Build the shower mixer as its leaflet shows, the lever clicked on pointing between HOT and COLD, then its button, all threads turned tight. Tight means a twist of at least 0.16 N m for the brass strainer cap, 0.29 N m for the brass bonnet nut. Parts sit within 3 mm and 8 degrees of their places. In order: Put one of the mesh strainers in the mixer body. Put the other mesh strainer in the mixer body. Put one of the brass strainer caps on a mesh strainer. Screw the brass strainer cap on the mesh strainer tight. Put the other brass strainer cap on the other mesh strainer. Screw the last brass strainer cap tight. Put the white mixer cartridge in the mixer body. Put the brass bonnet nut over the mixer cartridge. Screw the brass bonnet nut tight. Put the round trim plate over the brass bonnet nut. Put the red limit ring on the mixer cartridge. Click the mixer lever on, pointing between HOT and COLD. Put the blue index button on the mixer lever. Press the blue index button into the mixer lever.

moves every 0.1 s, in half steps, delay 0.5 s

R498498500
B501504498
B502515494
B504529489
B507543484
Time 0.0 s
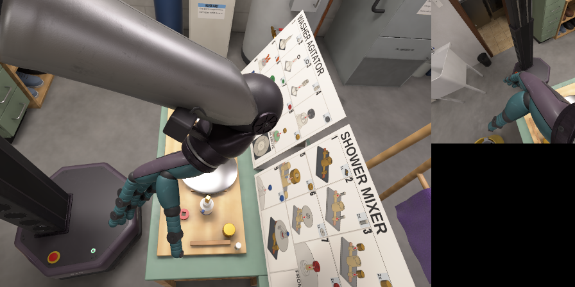C557 R483595272484560422416534543096t515488623i521606624m504606625r487607622l472604602e445508287

B509553479
B510560476
B510562476
R496500498 B510561477
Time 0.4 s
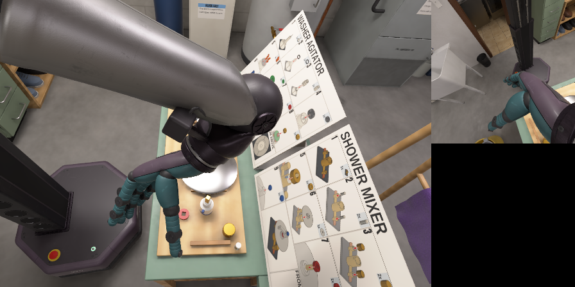C557 R482595273483560422417534544096t515488623i521606624m504606625r487607622l472604602e445508288

B509555479
B507545482
B505532487
B502518492
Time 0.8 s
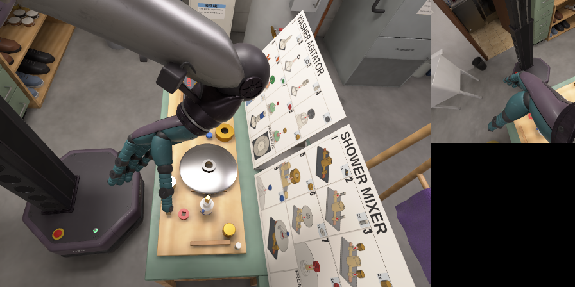C557 R478595290479560423419534549096t515488623i521606624m504606625r487607622l472604602e442508305

R497500494
hold
hold
hold
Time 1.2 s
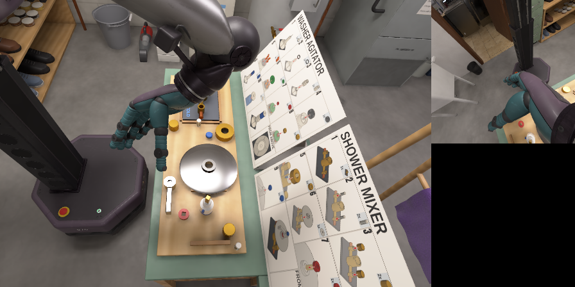C557 R475595306474560424422534553096t515488623i521606624m504606625r487607622l472604602e440508323

hold
hold
hold
hold
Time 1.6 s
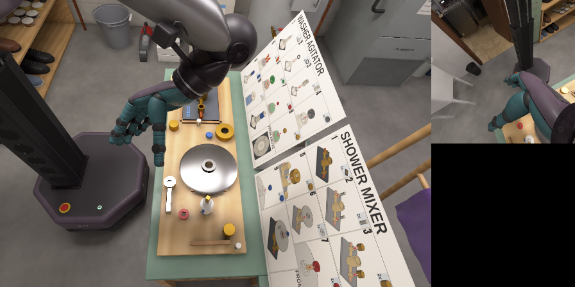C557 R474595307474560424423534554096t515488623i521606624m504606625r487607622l472604602e439508327

hold
Ri499500500m500493500r500499500
Ri497500500m500467494r500480501l501492504
Ri495500500m501445473r501448487l503463506
Ri495500500m502450457r502438457l507439486
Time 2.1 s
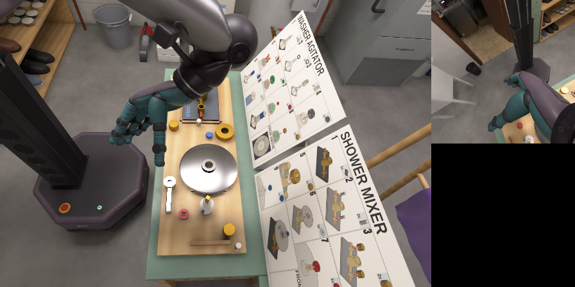C557 R474595307474560424423534554096t515488623i521606624m504606625r487607622l472604602e439508327

Rm502473461r502459447l506447460
Rr502487461l505474456
Rm500498493r501499488l501497474
Rm500499495r500500498l500500492
Rr500500498l500500498
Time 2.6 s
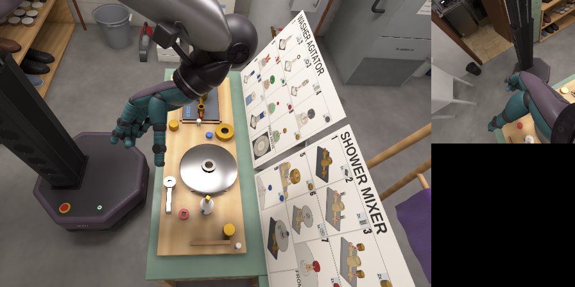C557 R474595307474560424423534554085t515488623i518605624m504571617r488581621l473591608e439508327

R498498500r500500498l500500498
R499500492498496500500r500500498
R500502482494490501500r500500498l500500498
R503504468492484503500l500500498
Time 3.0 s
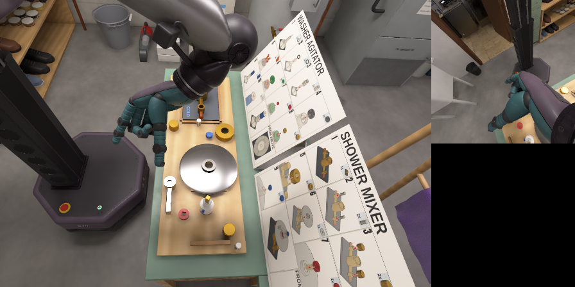C557 R474595307474560424423534554072t515488623i515605624m506544579r490540569l479539565e439508327

R505504455488476503500
R510502441486468505500
R514500426483460508500e504506502
R519496416479452512500e506508501
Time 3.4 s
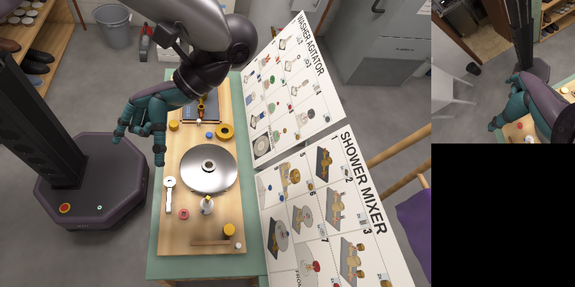C557 R475595307474560424423534554072t515488623i515605624m506543575r490540567l479539562e439508327

R525492407476446517500e506510501
R534486402474438523500e509506505
R544480401473432529500e511508507
R554474404469426535500e511508507
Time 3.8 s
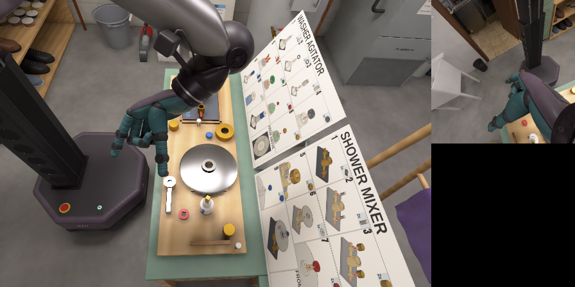C557 R476596300481556419417535543072t515488623i515605624m506543575r490540566l479539560e440508328

R565470409468420543500e511508507
R576466418465416552500e513508509
R587466431462412560500e513510509
R595468448459410569500e513510509
